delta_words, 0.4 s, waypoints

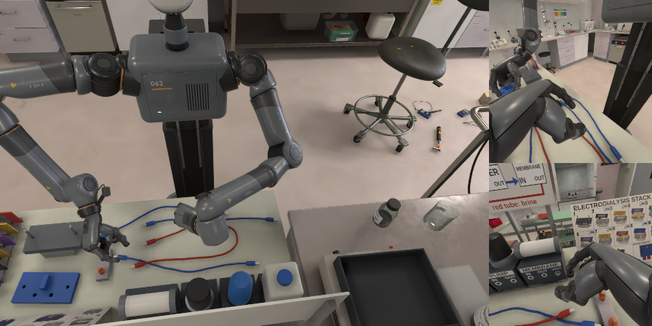R -327 936 389, 65 73 -19, -28 1 -96, 19, tips 26 20 124, 26 72 125, 6 40 65, -13 38 59. L -110 909 516, 12 85 51, 97 0 -23, 19, tips 25 -20 124, 26 -72 125, 6 -40 65, -13 -38 59. Base. Camera 1937, 5 78 62, 100 -6 0

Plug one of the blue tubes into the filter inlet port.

R right 0 close 1t500500500i500500500m500500500r500500500 L left 24 down 57 away 53 tipnear 1 cw 32 tipright 1 close 1t500500500i500500500m500500500r500500500 B500500500
